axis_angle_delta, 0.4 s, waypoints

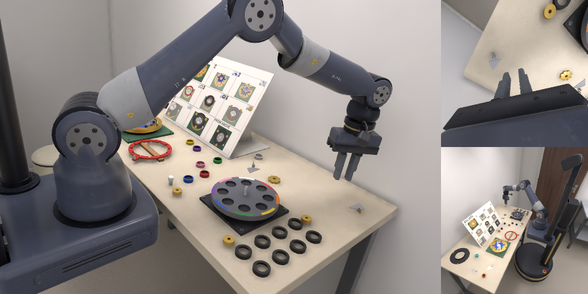R 605 -238 85, -1 1 -100, -81 59 1, 20. Base. Camera -108 -571 468, 59 68 -43, 78 -62 9

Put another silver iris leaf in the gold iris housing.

position: 2.1 -5.7 -2.2; rotation: -0.07 -0.05 -1.00 5.7; gripper: 2.3
base: 0.0 0.0 0.0
